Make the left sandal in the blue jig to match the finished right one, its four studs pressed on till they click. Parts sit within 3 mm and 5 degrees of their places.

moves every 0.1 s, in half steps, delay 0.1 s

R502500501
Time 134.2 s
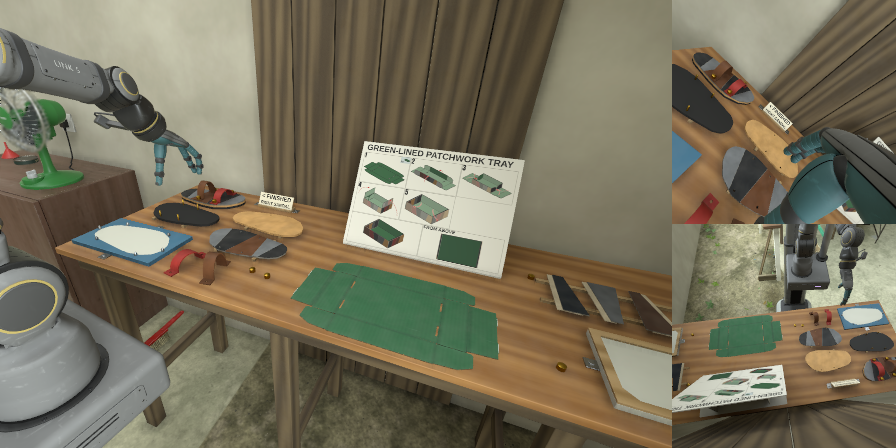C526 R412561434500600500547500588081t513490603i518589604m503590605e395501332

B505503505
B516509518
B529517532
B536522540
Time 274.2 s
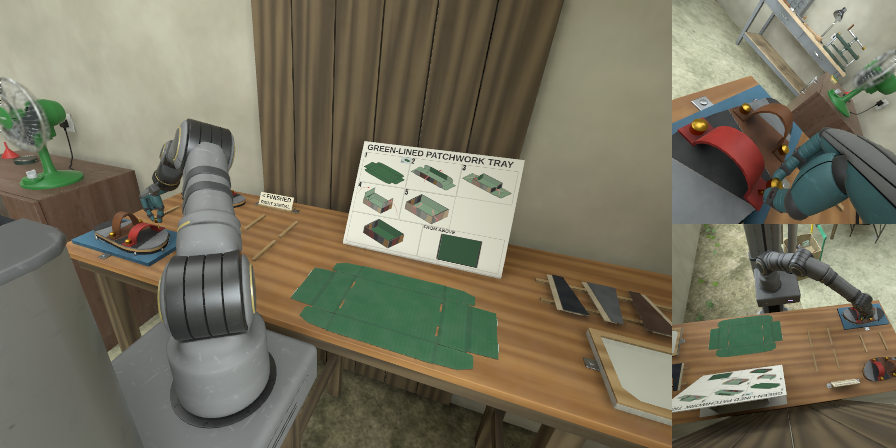C526 R378603462500600500407500538003t514528604i513550605m505538553e446535392

R503498497
hold
hold
hold
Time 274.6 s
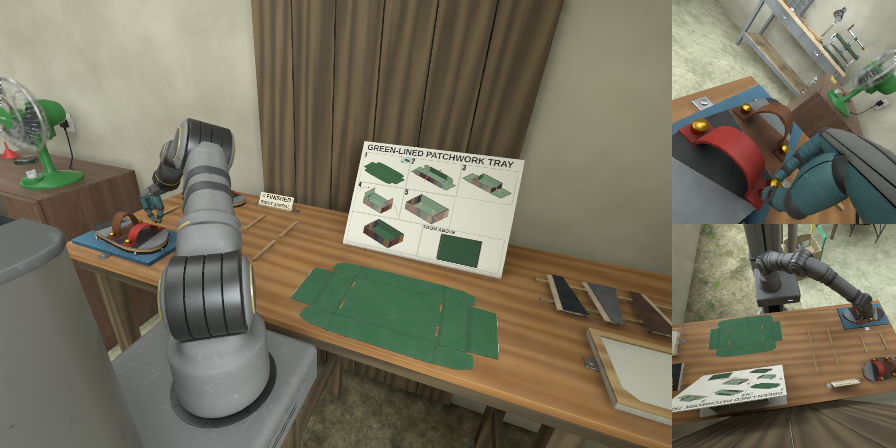C526 R378603462500600500407500538003t515528604i513550605m505538553e446535392

hold
R502502501t500512496
R502506501501498498500
R502510501
R503514499
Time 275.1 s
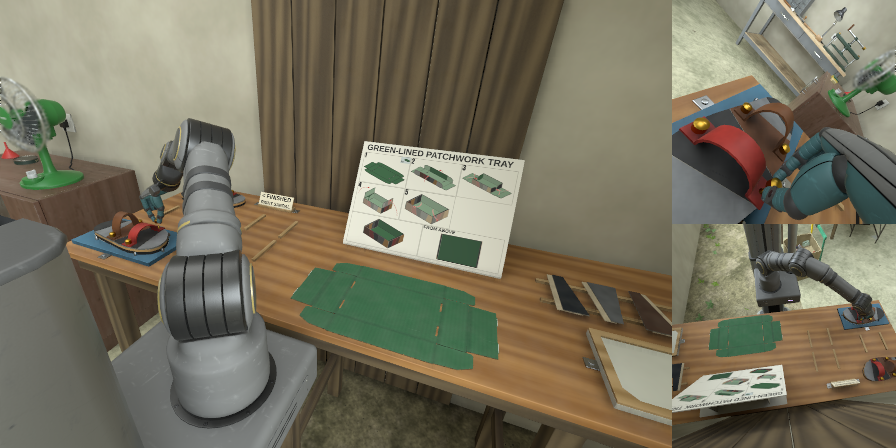C526 R378604462500600500407500537003t515528604i513550606m505538553e446535392

R503514499
R503514499
R502514501
R502512501
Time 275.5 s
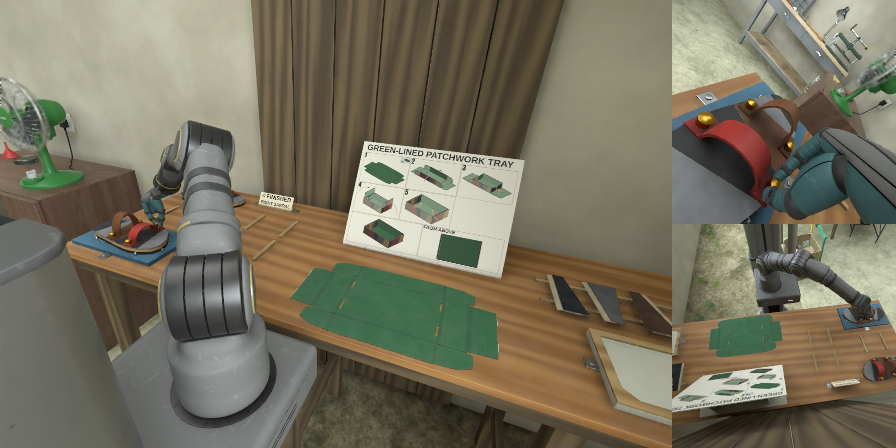C526 R378606462501600500407500537003t514528604i513550606m505538553e446536393

hold
Rt499512496
hold
hold
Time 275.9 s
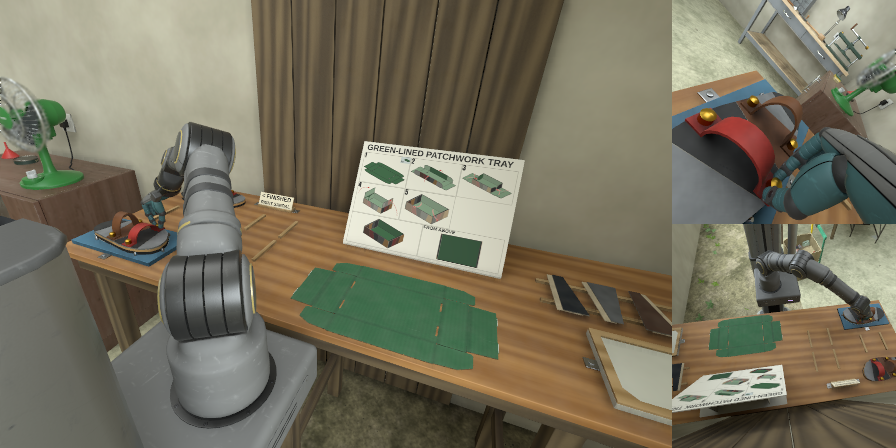C526 R378607462500600500407500537003t514528604i513550606m505538553e446537393

Rt500508498i502491497
Rt500502499i500497499
Rt501499500i500501500
Rt500499500i499502500
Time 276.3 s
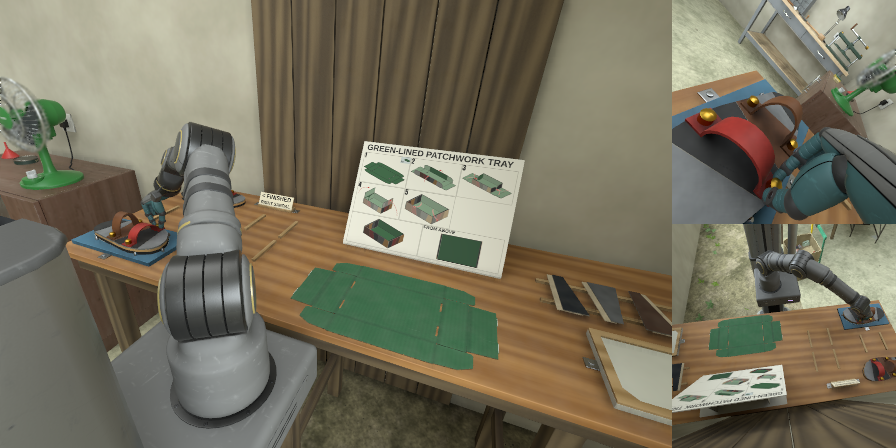C526 R378607462500600500407500537005t514527604i513551606m505538553e446537393

Rt500498500i500502500
Rt500498500i500502500
Rt500497500i500503500
Rt500498500i500503500m500500501
Rt499499500m500501503
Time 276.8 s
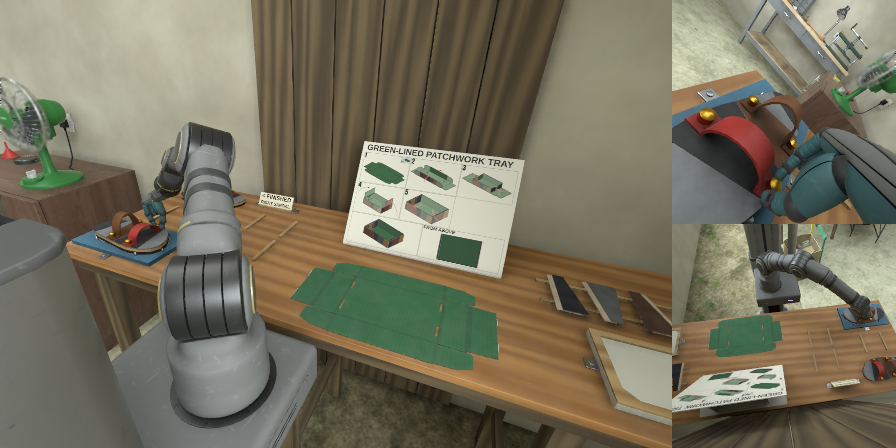C526 R378608462500600500407500537009t514524604i513554606m505538553e446537393

Rt499499500m500500504
Rm500499507
R503496499
R503494499m500500503
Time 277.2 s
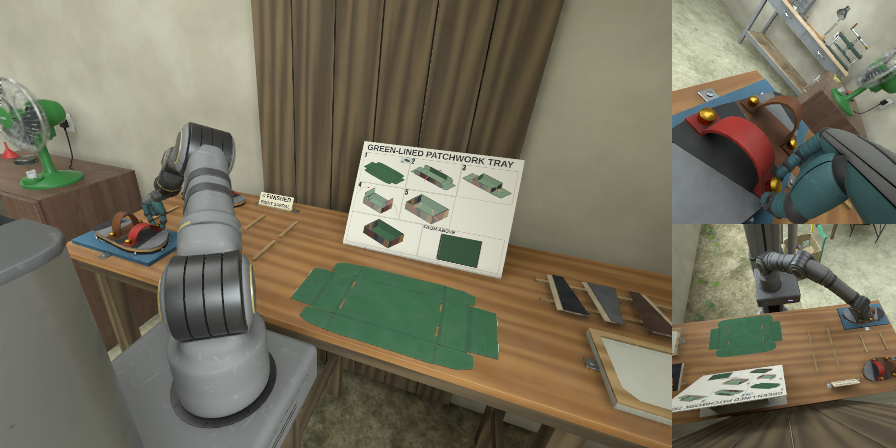C526 R378608462500600500407500537011t513523604i513556606m506537558e446537393

R503490499m500500502
R503484499
R502482501
R502480501m500500501
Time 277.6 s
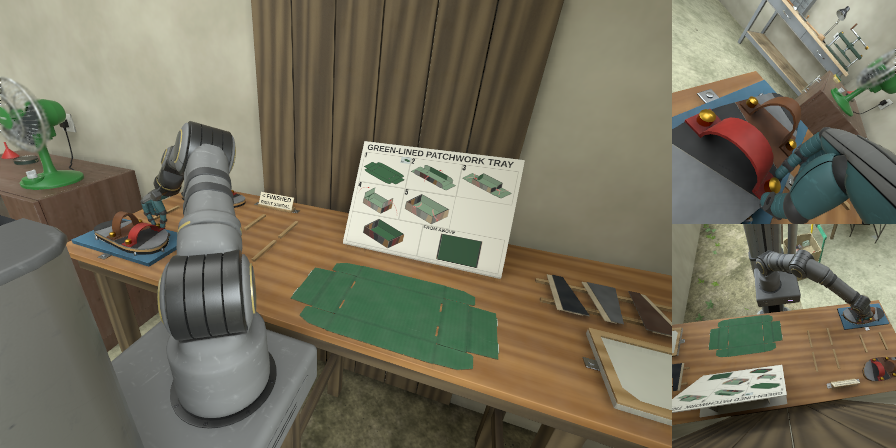C526 R378606462500600500407500537011t513523604i513556606m506537561e446536393

Rm500500501
hold
hold
hold
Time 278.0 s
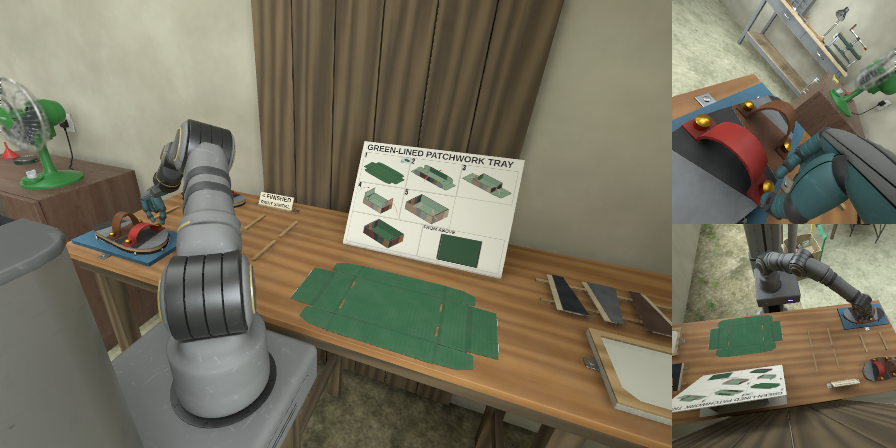C526 R378604462500600500407500537011t513523604i513556606m506537562e446535392

Rt499503500i500496500
Rt499504500i500494500
R503500499i500494500
Rt500504500i500494500
Rt500504500
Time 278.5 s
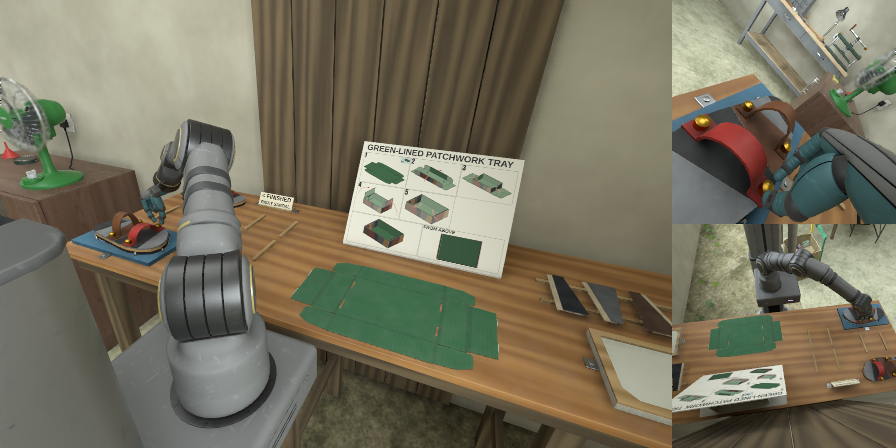C526 R378604462500600500407500537004t512527604i513551606m506537562e446535392

Rt500504500
Rt500503499i501495498
Rt501509497i502489496m500500498
Rt500501500i500501500m500500501
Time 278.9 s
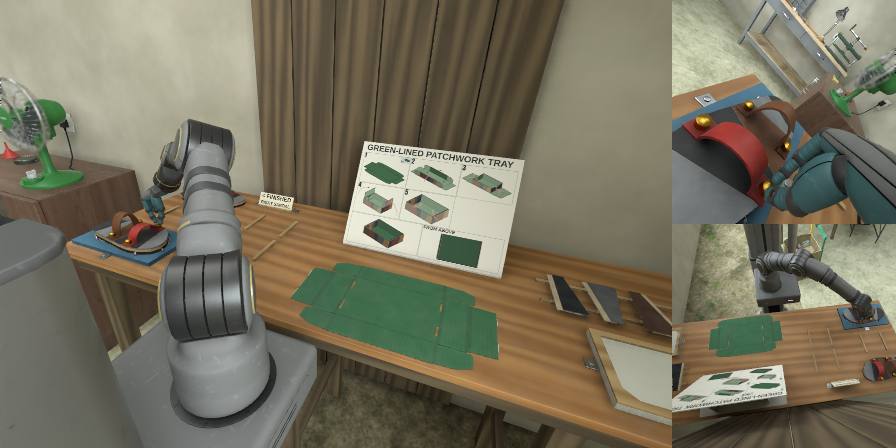C526 R378604462500600500407500537000t513530604i513547606m506537562e446535392

R501500498
Ri499504501
R501502498
R502504501
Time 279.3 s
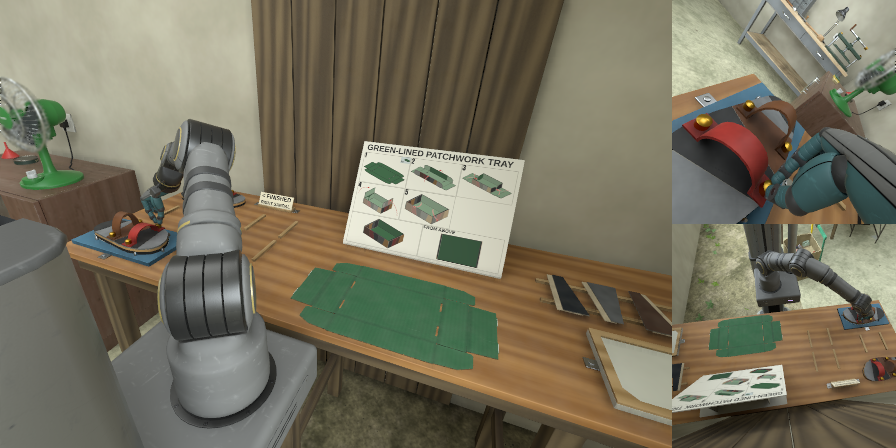C526 R378605462500600500407500537000t513532604i514547605m506537563e446535392

R502510501
R503514499
R503516499
R504518500
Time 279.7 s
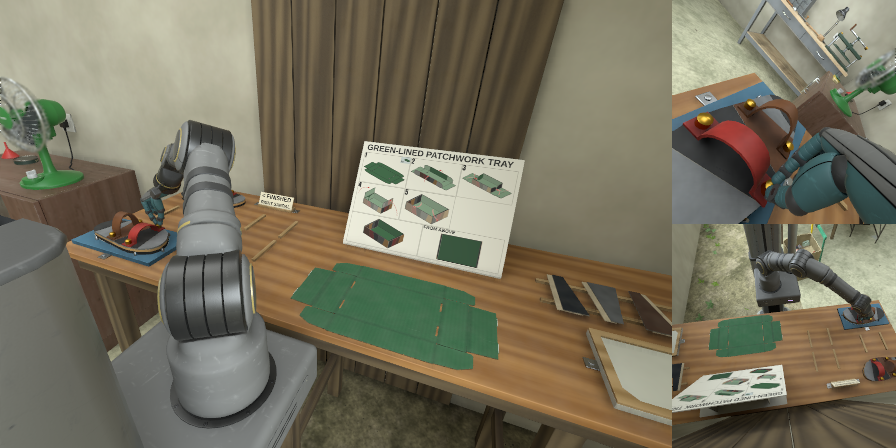C526 R378605462500600500407500537000t513531604i514547605m506537563e446536393

R504522500
R504524500i500501501
R504526500
R504528500t501504499i501498499m500500499
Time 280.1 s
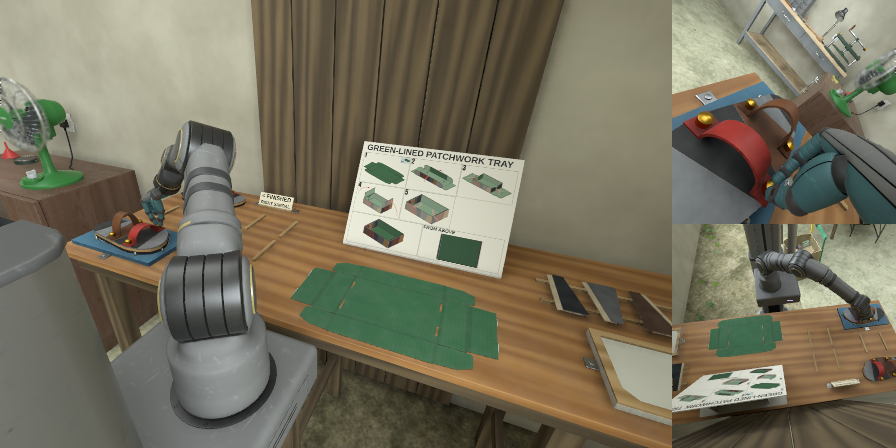C526 R378606462500600501407499537000t512531604i514547605m506537563e446536393

Rt501507498i501495498m500500497
hold
Rm500500497
R504526500497498497500m500500497
hold
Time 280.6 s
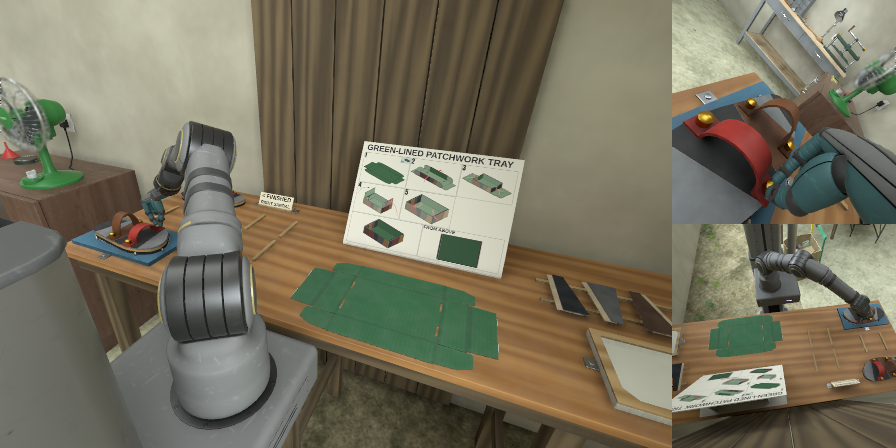C526 R378606462500600501407499537000t513531604i514546605m506537559e446536393

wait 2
R504518500t500504499i500496499
R504510500t500501500i500499500
R504500500t500499500i500501500
R504490500t500498500i500502500
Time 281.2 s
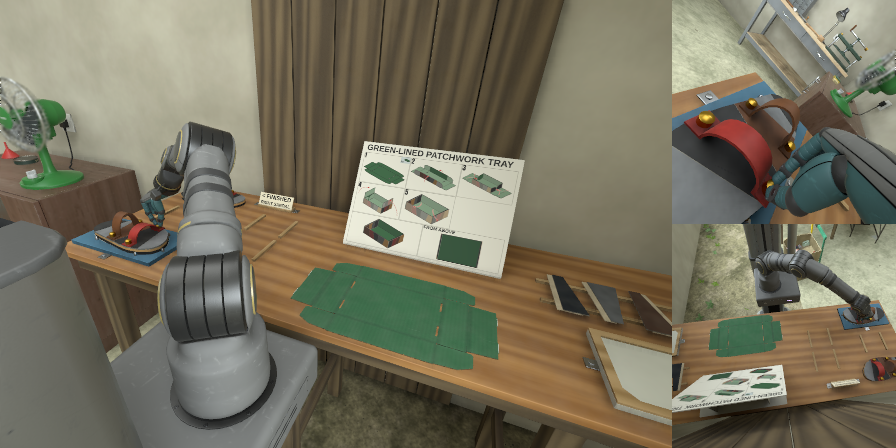C526 R378606462500600501407500537000t512531604i514547605m506537558e446536393

R504478501t500498500i500502500
R502464501t500497500i500503500
R502440501t500493500i499507500m500500501
R503422497t500488500i499513500m500500502
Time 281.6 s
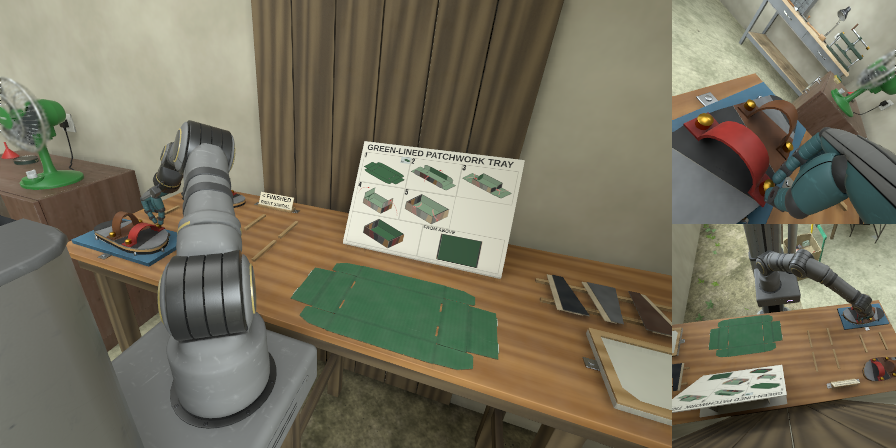C526 R378604462501600500407501537001t512529604i514549605m506537558e446536392

R513402482t500483500i499517500
R527390463t501482500i500517500m500500502e520426452
R537386448m500500503
R542390439i500507500
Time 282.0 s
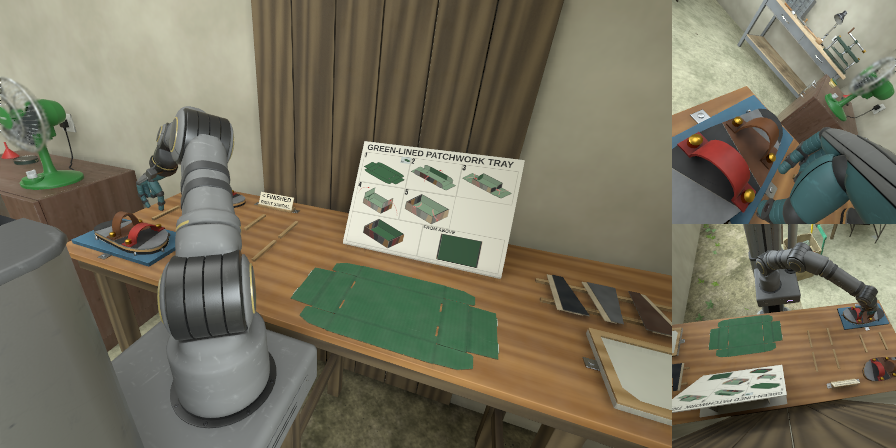C526 R380589459501600500407501537028t513511604i513568605m506537560e448525386

R538406444t500497500
R533426453
R521454467
R513476483
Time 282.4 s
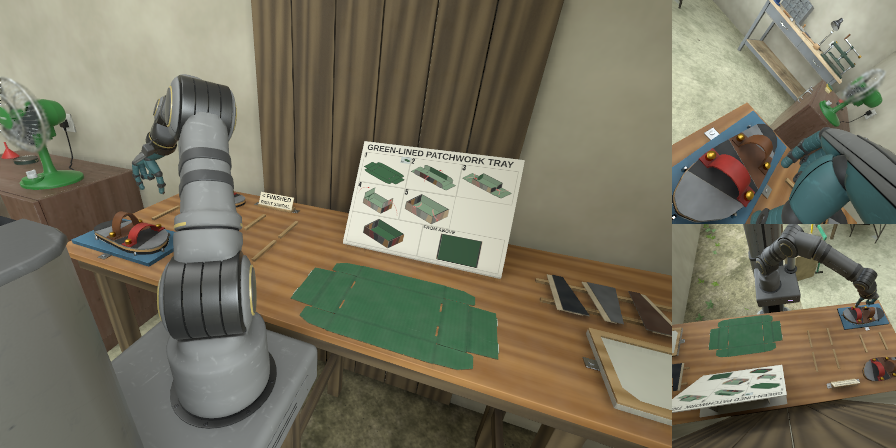C526 R386574451501600500407501537036t513506604i513572605m506537562e453516377

hold
hold
hold
hold
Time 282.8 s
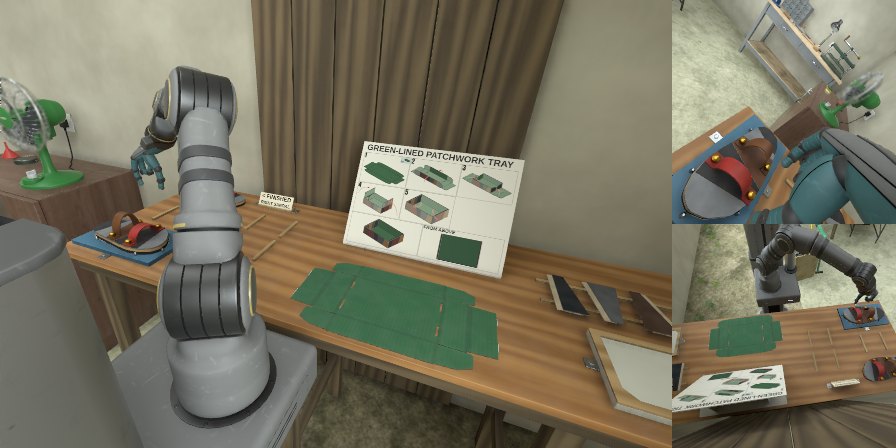C526 R387572449501600500407501537036t513506604i513572605m506537562e453515377

hold
hold
hold
hold
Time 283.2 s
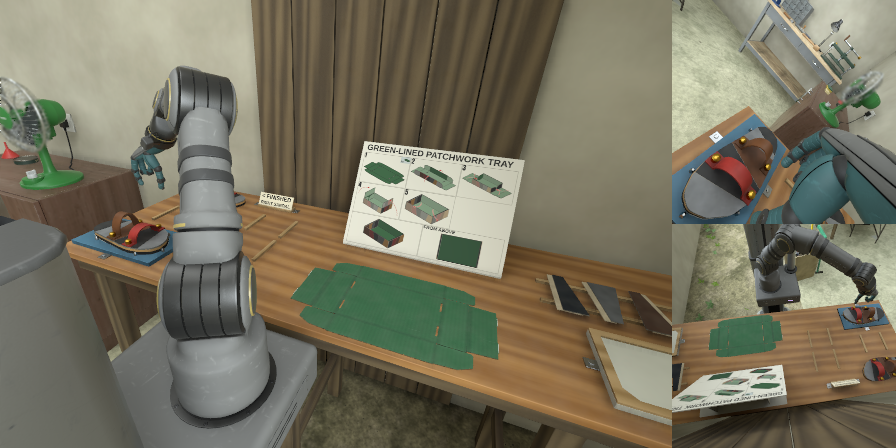C526 R387572449501600500407501537036t513506604i513572605m506537562e453515377

hold
hold
hold
hold
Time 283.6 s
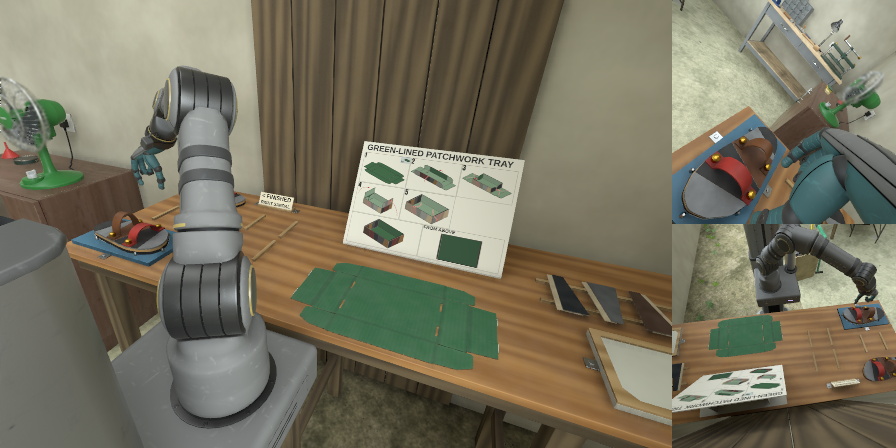C526 R387572449501600500407501537036t513506604i513572605m506537562e453515377

done
